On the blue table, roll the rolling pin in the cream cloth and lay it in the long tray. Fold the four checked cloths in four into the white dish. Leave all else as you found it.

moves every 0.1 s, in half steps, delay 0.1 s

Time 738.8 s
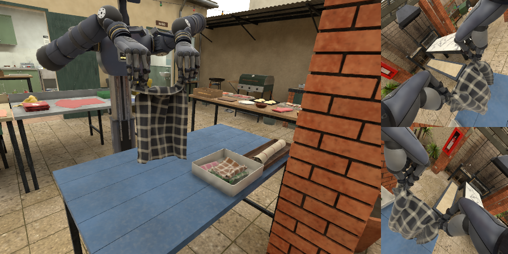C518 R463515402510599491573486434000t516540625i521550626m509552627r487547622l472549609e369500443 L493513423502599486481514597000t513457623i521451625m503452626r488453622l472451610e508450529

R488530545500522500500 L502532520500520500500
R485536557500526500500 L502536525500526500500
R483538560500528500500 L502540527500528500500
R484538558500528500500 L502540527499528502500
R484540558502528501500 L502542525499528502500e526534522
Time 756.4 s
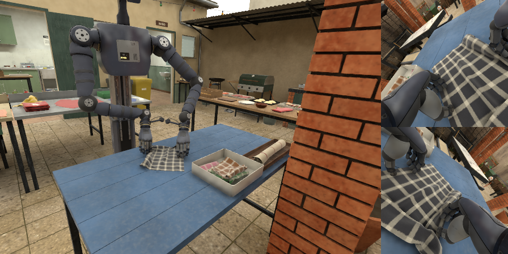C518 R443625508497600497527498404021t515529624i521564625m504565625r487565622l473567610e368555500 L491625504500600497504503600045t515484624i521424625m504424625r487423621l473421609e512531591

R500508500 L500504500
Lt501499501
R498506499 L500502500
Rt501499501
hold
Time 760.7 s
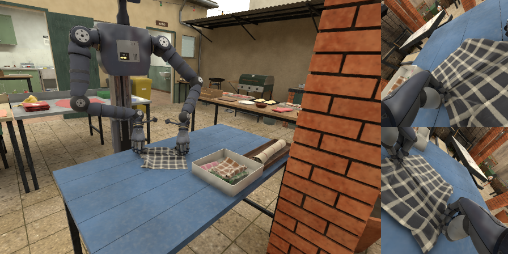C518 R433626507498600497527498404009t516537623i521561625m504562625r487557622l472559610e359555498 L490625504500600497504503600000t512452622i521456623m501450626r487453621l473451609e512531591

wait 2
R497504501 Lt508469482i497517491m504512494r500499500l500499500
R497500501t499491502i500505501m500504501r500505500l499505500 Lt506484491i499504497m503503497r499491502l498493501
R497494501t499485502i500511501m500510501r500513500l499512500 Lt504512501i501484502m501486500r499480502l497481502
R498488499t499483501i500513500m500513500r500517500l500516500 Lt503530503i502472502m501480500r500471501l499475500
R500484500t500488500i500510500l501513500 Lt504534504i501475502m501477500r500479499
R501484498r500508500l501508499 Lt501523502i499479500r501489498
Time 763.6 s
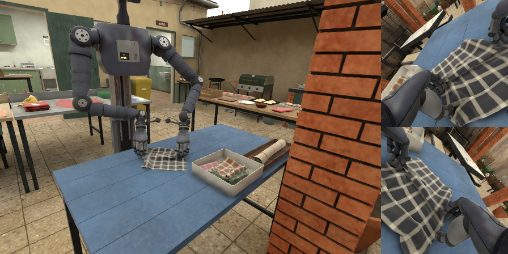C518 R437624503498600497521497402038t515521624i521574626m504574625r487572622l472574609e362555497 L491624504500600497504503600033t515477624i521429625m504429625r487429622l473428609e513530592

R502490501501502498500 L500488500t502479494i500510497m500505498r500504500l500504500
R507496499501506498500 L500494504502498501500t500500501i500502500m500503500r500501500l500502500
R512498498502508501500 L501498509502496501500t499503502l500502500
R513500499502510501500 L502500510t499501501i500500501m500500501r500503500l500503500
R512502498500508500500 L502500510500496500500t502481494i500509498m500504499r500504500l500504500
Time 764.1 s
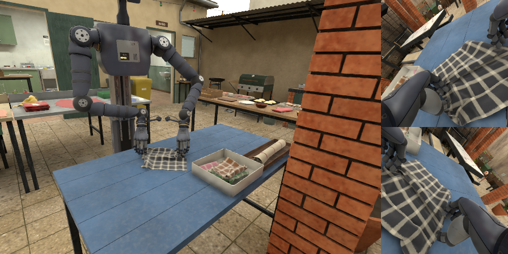C518 R439622503499600498516498401038t515520624i521573626m504574625r487574622l472576609e364555498 L491621505500600498502502600020t515470624i521435625m504435625r487435621l473433609e514529594

R507504499500506500500 L501502507t500502500i500500501m500501500r500499500l500499500
R503506499500504500500 L498510504i500497501r500498500
R500510500 L498514499t499512503i500495501
R500508500 L499512497
R500506500 L501508498
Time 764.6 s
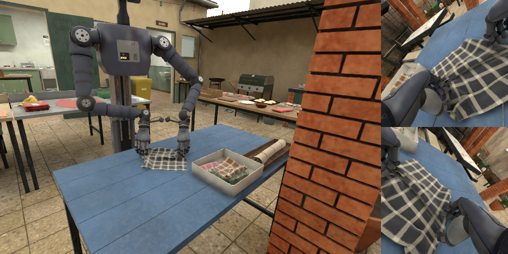C518 R441624502498600498512498401038t515520624i521573626m504574625r487574622l472576609e366555500 L491624506500600498501502600020t515470624i521436625m504436625r487435622l473433609e512531594

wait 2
Lm499499501
hold
L500502500
R500504500 L500504500
R500506500 L499506502
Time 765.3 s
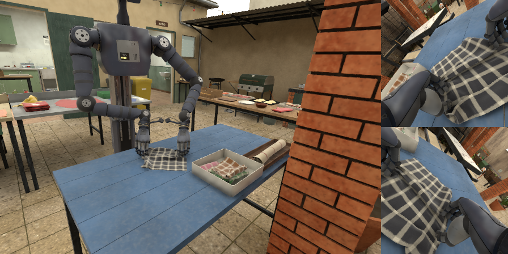C518 R441625502498600498512498401039t515520624i521573626m504574625r487574622l472576609e366555500 L491625506500600498501502600021t515471624i521436625m504435626r487435622l473433609e512531594

R500508500 L499506502
R500508500 L500504500
R498508499
R498506499t501500500
hold
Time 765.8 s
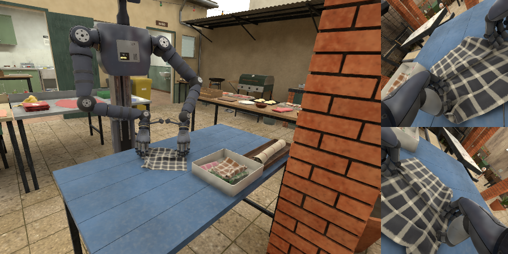C518 R441626503499600498512498401038t514520624i521573626m504574625r487574622l472576609e366555500 L491625506500600498501502600021t515471624i521436625m504435626r487435622l473433609e512531594

R498504499 L500504500m501500499
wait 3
Rt501500501 Lm500500501
L500502504
L499502508
L499502513t500501501
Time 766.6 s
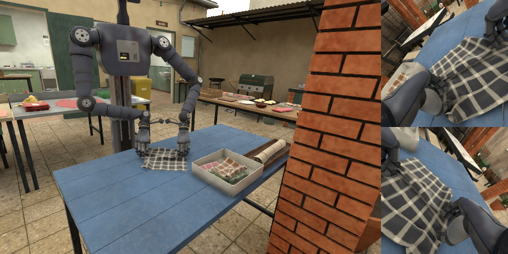C518 R441625503499600498512499401038t515520625i521573626m504574625r487574622l472576609e366555500 L491625507500600498501502600020t515470624i521436625m504435625r487435622l473433609e512531595

L499502517
L498502521
L499504523
Rt502499500 L499504523t500503501
R499504497 L500504522
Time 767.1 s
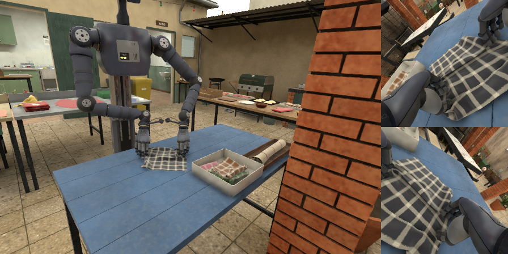C518 R441625503499600498512499401038t515520625i521573626m504574625r487574622l472576609e366555500 L490625512500600498501502600019t515469624i521436625m504435626r487435622l473433609e511531599

L497504523t500504500
L499504523t500505500
R500504500 L500504522
L499502519t500505501
Rt501500500 L499504517m499500500
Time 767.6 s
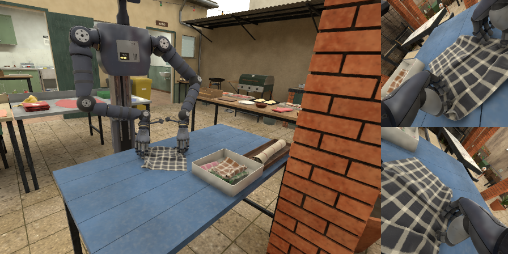C518 R441625502499600498512498401038t515520625i521573626m504574625r487574622l472576609e366555500 L490625518500600498501502600022t515472624i521436625m504435626r487435622l473433609e511530604

L499504513
L501504509t500503501
hold
Lm500500499
hold
L500498500
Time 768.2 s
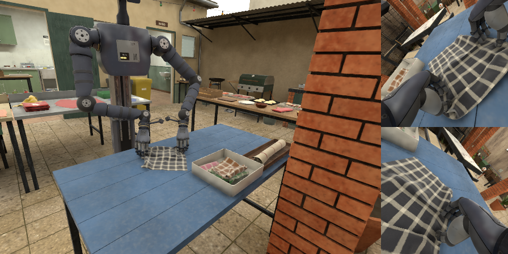C518 R441625502499600498512498401038t515520624i521573626m504574625r487574622l472576609e366555500 L489625519500600498501502600021t515471624i521436625m504435625r487435622l473433609e511530605

Rt501500500 L500492500
Rt501500499 L502484501m500500501
L502478501t500498499
L500476500
Rt501500500 L500484500
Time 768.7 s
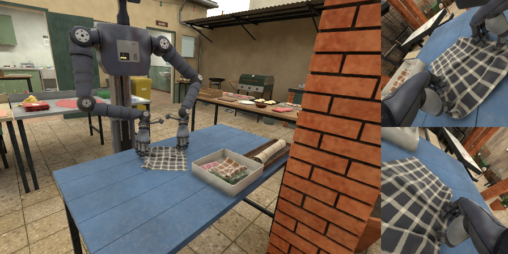C518 R441626502499600498512498401039t515520624i521573626m504574625r487574622l472576609e366555500 L490621519500600498501502600022t515472624i521436625m504435626r487435622l473433609e512527606

Lt500499500
Rt501500501
hold
L501500498t500504500i500496500m500496500r500495500l500496500
Rt501500501 L502498496t500511500i500489500m500489500r500489500l500489500
L503496493
L505494487
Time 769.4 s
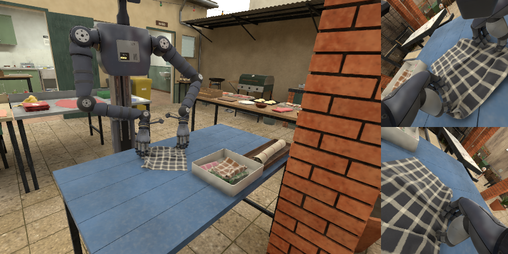C518 R441625502499600498512498401038t515520625i521573626m504574625r487574622l472576609e366555500 L490620519500600498501502600035t515478625i521428625m503428626r487427622l473425609e513526606

Rt501500500 L506492481
L507492473499502502500
L510494467
L510498461
L509504458
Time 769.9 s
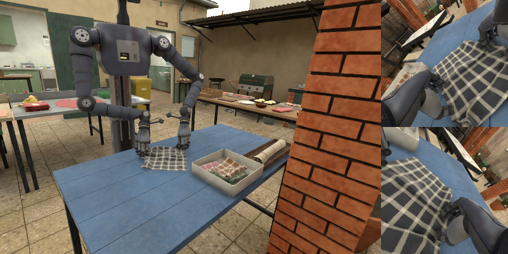C518 R441625502499600498512498401038t515520625i521573626m504574625r487574622l472576609e366555500 L492618512499600497502503600043t515482624i521425625m503424626r487424622l473422609e515526600

L509510465
L505516474
L502520486
L502522496
L499518502
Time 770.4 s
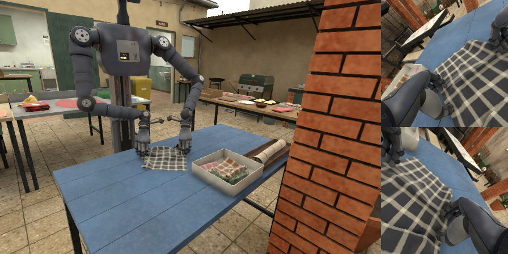C518 R441625502499600498512499401038t515520625i521573626m504574625r487574622l472576609e366555500 L493622505499600497502503600043t515482624i521425625m503424626r487424622l473422609e514529593

L500510500
L500504500
L500502500
hold
hold
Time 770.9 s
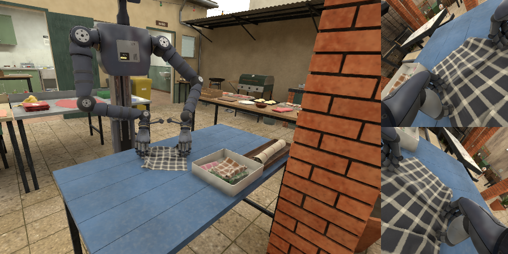C518 R441625502499600498512498401038t515520625i521573626m504574625r487574622l472576609e366555500 L493624505499600497502503600043t515482624i521425625m503424626r487424622l473422609e513530593

hold
R498506499498500499500 L500506500
Rt502500500 L500508500498500499500
R498506499496502498500 L500508500
L500506500
R500506500497500501500t502500500
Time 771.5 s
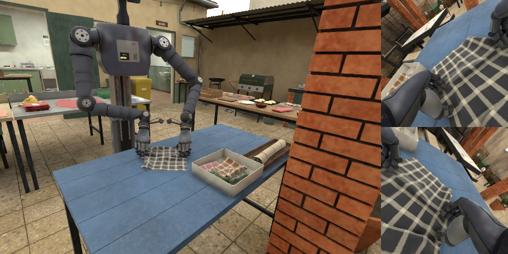C518 R441625503500600497512497401038t515520624i521573626m504574625r487574622l472576609e366555501 L493625505500600496502504600043t515482624i521425625m503424626r487424622l473422609e512531593

hold
hold
hold
R499508497 Lt501499500
Rt502499500 L500506500498502499500
R499506497
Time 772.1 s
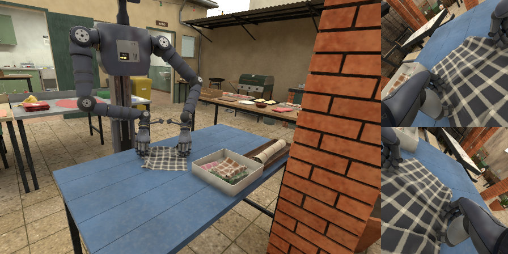C518 R441625503499600497512497401038t515520624i521573626m504574625r487574622l472576609e366555501 L493625505500600496502504600043t515483624i521425625m503424626r487424622l473422609e512531593

L502506501500500500500
Rt502499501
hold
Rt501503501i500495500m500496500r500495500l500495500 Lt500496500i500504500m501505500r500504500l500504500
Rt500504500i500494500m500495500r500494500l500494500 L500504500t500495500i500505500r500505500
Rt500505500i500494500m500495500r500494500l500494500 Li500505500m500506500r500505500l500504500
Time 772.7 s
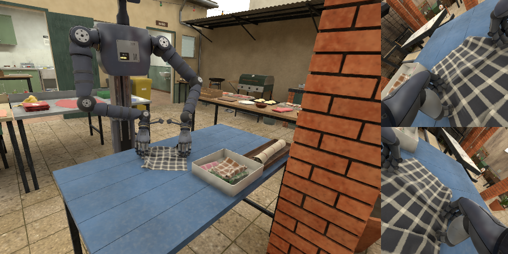C518 R441625503499600497512497401034t515521625i521570626m504570625r487570622l472572609e366555501 L493625505500600497502503600038t515481624i521428625m504428626r487427622l473425609e512531593

Rt500505500i500494500m500495500r500494500l500495500 L501506498t500496500i500505500m500506500r500505500l500505500
Rt501505500i500494500m500495500r500494500l500495500 Lt500496500i500505500m500506500r500505500
Rt501506500i500494500m500495500r500494500l500495500 Li500505500m500506500r500505500l500505500
Rt501506500i500494500m500495500r500494500l500495500 Lt501495500i500505500m500506500r500505500l500505500
Rt500506500i500493500m500495500r500494500l500495500 L503504499t501495500i500505500m500506500r500505500l500505500
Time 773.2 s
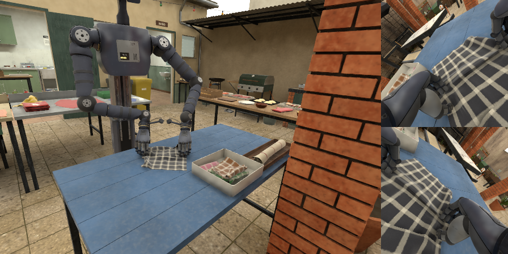C518 R441625503499600497512497401023t515524625i521562626m504563625r487562622l472565609e366555501 L493625505500600496502504600028t514478624i521435625m504436626r487434622l473431609e512531593

Rt500507500i500493500m500495500r500494499l500495500 Lt501494500i500505500m500506500r500505500l500505500
Rt501507500i500493500m500494500r500494499l501495500 L501506498t501494500i500505500m500506500r500505500l500505500
Rt501508500i500492499m500494500r500494500l501495500 Lt500494500i500505500m500506500r500505500l500505500
Rt501508499i500492498m500494500r500495500l500495500 Lt500494500i500505500m500506499r500505500l500505500
Rt500508499m500494500r500495500l500495500 Lt500493500i500505500m500506499r500505500l500505500
